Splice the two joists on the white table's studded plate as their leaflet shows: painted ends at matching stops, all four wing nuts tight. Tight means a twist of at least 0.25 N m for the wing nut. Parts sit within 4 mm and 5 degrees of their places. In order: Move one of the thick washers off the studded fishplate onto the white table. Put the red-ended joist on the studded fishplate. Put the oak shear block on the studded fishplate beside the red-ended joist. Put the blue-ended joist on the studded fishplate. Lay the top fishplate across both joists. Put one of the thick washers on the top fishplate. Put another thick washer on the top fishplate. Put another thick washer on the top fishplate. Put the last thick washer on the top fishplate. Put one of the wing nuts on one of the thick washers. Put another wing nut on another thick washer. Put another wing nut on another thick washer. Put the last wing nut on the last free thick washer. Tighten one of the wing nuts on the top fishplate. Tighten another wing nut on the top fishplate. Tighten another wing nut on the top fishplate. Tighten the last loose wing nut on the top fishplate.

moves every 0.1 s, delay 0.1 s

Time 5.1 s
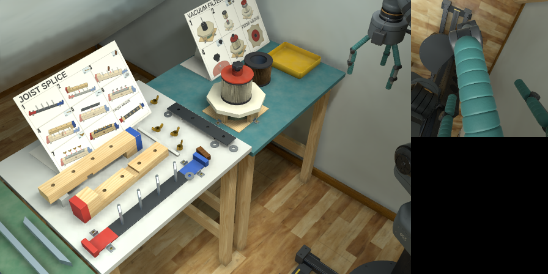C543 R625704536500600499463501593128e642662490

hold
B502497500
B506488500
B511477500
B517466500
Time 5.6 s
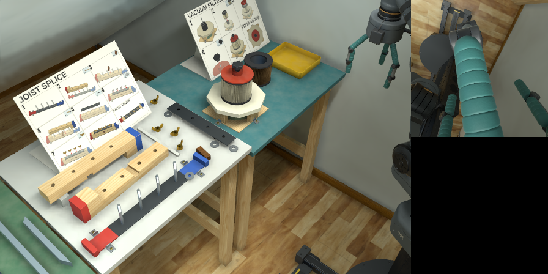C543 R622703539500600500463500593128e638662493

B522457500
B525450501
B527446501
B528444500
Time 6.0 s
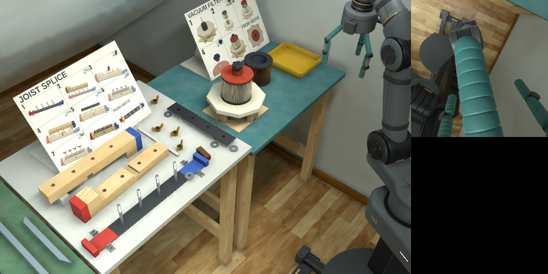C543 R604704555500600499463501593128e621662509

B527445500
B526448500
B524453500
B520461500
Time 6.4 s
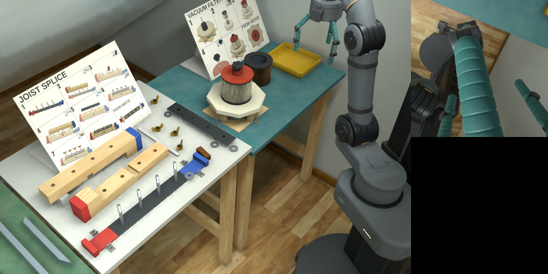C543 R584704573500600499463501593128e601662527

B514470501
B509481501
hold
hold
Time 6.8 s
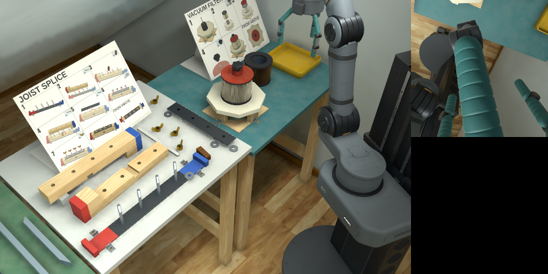C543 R576704580500600499463501593128e594662534

hold
hold
hold
hold
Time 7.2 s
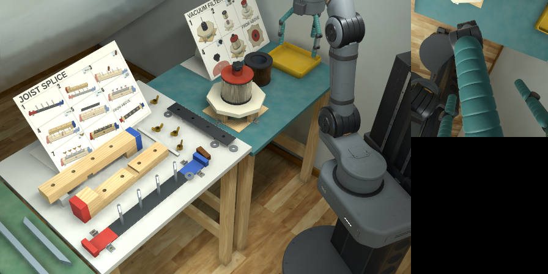C543 R577704579500600499463501593128e594662533

hold
hold
hold
R500501500e500494496
Re501489493
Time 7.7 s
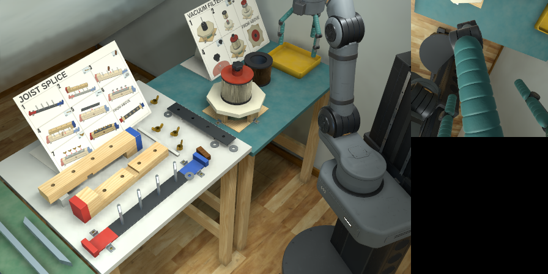C543 R577704579500600499463501593128e594661533

Re501487492
Re501485491
Re501483491
Re501482491
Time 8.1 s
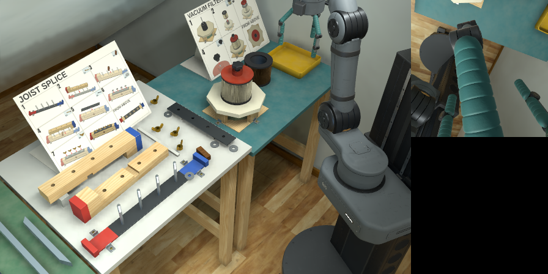C543 R577704579500600499463501593128e595654529

Re500480491
Re500479491
Re501479492
Re500479494
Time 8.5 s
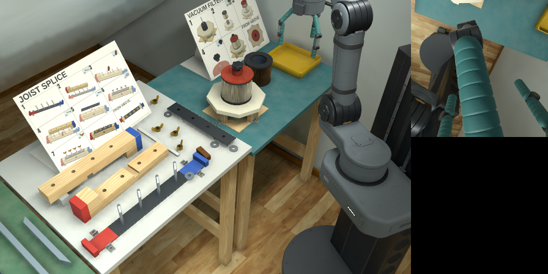C543 R577704579500600499463501593128e595646526

Re500479494
Re500479495
Re500479496
R500499501e499479497
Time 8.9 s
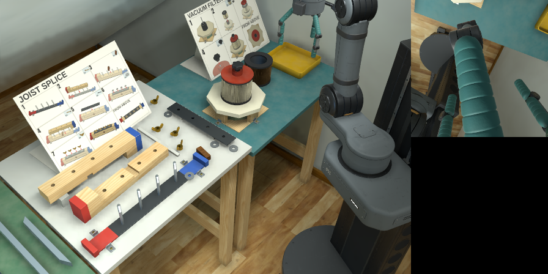C543 R577704579500600499463501593128e595636524

Re499479498
Re499479498
Re499481498
Re499484499
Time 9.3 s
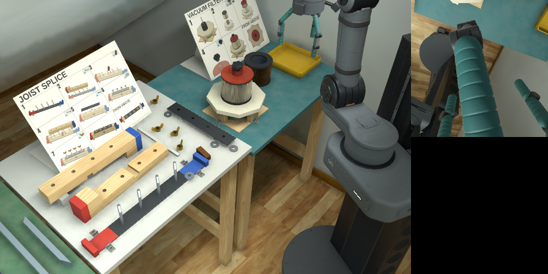C543 R577704579500600499463501593128e594627523

Re499487500
R500499500e500490500
Re500493500
hold
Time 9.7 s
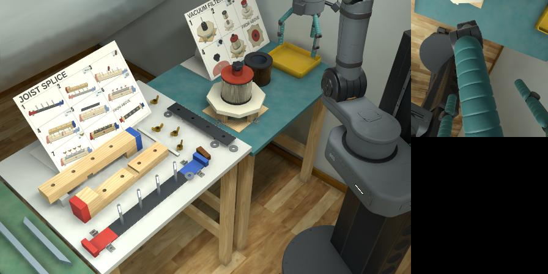C543 R577704579500600499463501593128e594623524

hold
hold
hold
R489504490500499500460
R477510480500499500460
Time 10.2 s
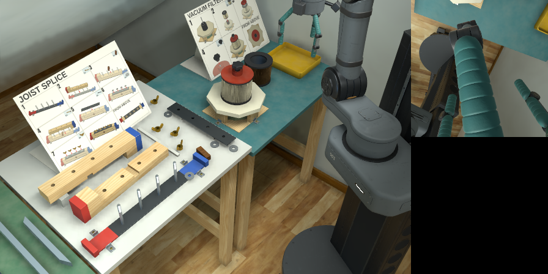C543 R577704579500600499463501593128e593623522

R468513473500498500460
R465515470500498500460
R463516468500498500460
R462517466500498500460
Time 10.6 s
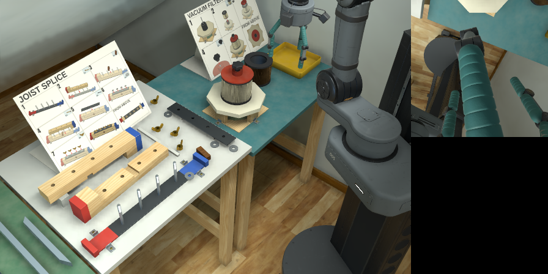C543 R563710567500600499461501592105e588622515

R461517465500498501460
R460517465500498501460
R460517466500498501462
R460517466500498501500
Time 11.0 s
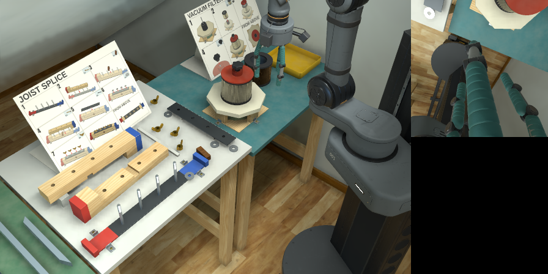C543 R546718551501600500458500591069e580622509

R461517466500498501500
R461517465500497500500
R460517465
R460517466500498501500
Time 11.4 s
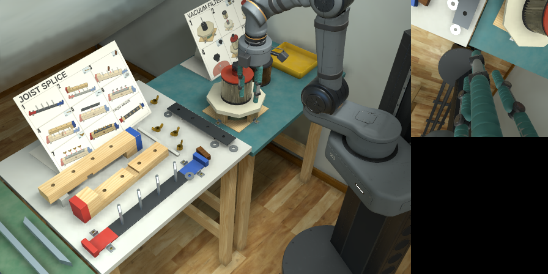C543 R528726536501600500455501589044e568623506

R461517466500497502500
R461517465
R460517466499498501500
R460517466499498501500
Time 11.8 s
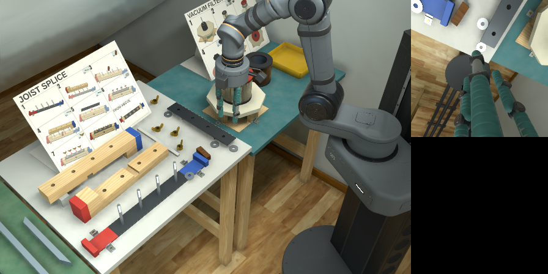C543 R511734520501600500453500588044e553626501

R460517466500498501500
R461516466500497501500
R463516468
R466515471500498502500
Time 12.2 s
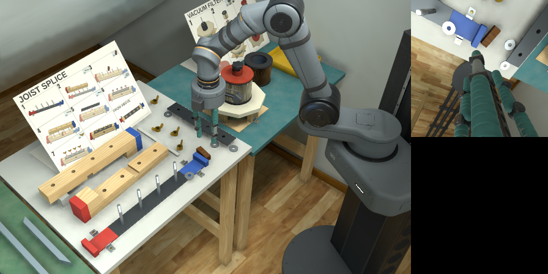C543 R494741505502600500449501586044e537632495

R469513475500498502500
R475510479
R485505489
R495501497
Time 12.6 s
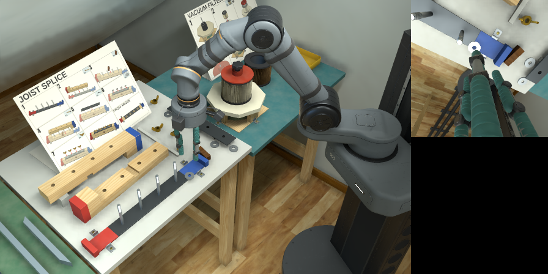C543 R482747494501600500448500585044e529638489

hold
hold
R501513503500499500500
R502528504
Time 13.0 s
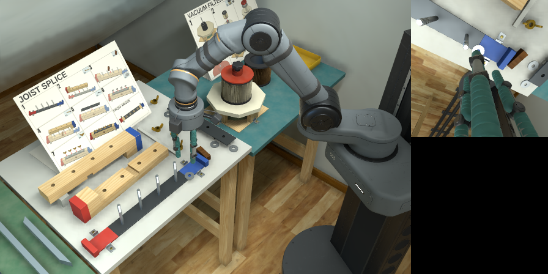C543 R482747494500600500448500585044e528638490

R501535504499500499500
R500536502
R500535501
R500531500
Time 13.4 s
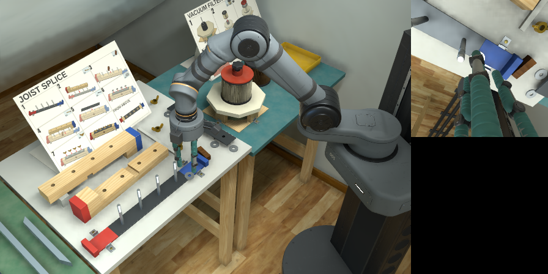C543 R483763496502600499447501585044e520646492

R500522500
R500515500
R500507500
hold
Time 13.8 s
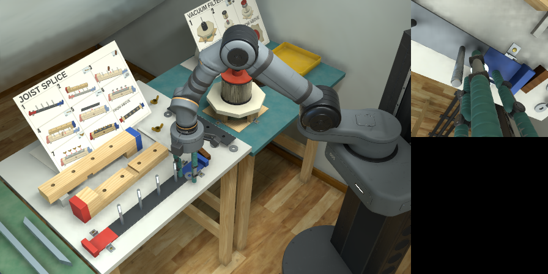C543 R483772496501600499447501585044e517650492

hold
R500502500500500500475
R500501500
hold
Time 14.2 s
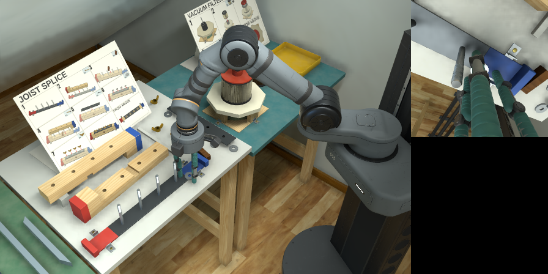C543 R483772496501600500447500585043e517650492

hold
hold
R500499500
R500489502
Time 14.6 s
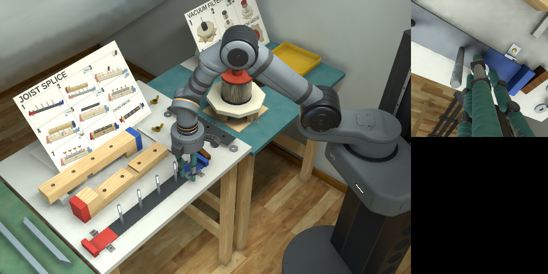C543 R483772496501600500447500585029e517650492

R501479508
R503481521
R503488535
R503494547
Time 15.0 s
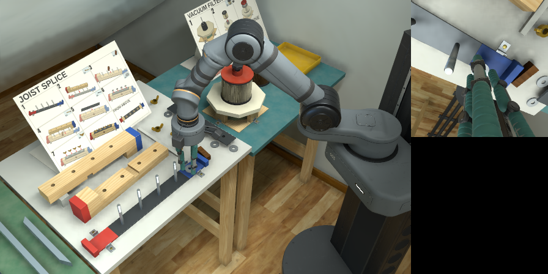C543 R483765502500600500447500585029e521646497

R505498554500500500500
R505500556
R505502555501500501500
R505506547
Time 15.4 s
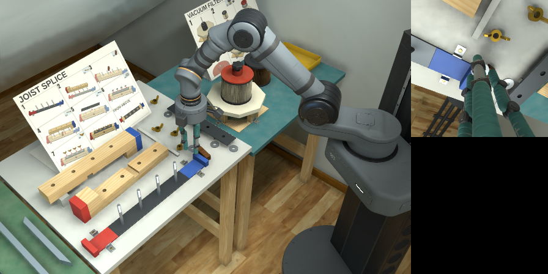C543 R485764525500600499447501585029e524648513

R503508537
R502506520
hold
hold
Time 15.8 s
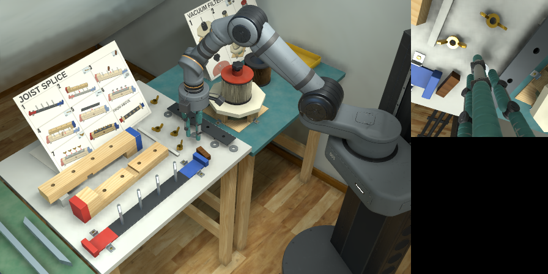C543 R486767538500600499447500585029e524651520

hold
hold
hold
R500509500
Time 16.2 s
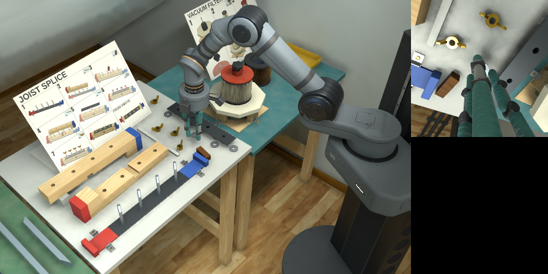C543 R486766538500600500447500585029e524651520

R499517500499500500500
R499516501
R500510501
R501505500
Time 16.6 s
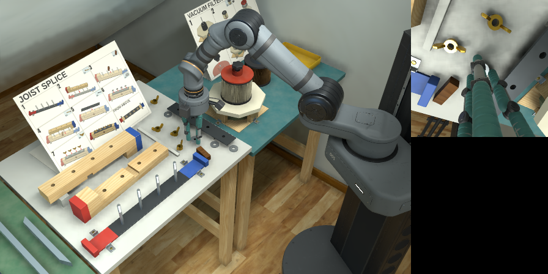C543 R486772538500600499447501585029e522655521

hold
hold
R499501500500501499515
hold
